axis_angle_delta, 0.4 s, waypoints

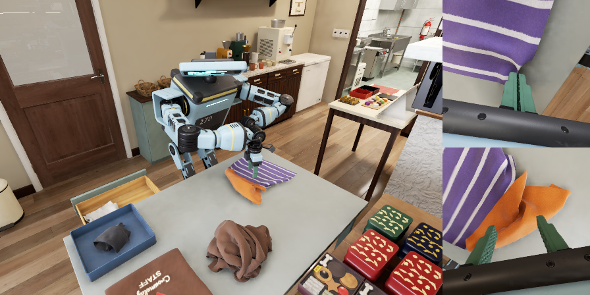R 515 -98 918, -1 1 -100, 83 -55 -1, 63. L 308 137 824, 16 1 -99, -98 -6 -16, 2. Base. Camera 1114 -904 1649, -61 60 -51, 70 72 0

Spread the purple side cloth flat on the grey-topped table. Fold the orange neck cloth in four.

right position: -0.3 0.8 -1.7; rotation: 0.03 -0.02 1.00 12.4; gripper: 5.5
left position: 0.1 0.0 0.1; gripper: 0.2
base: 0.0 0.0 0.0
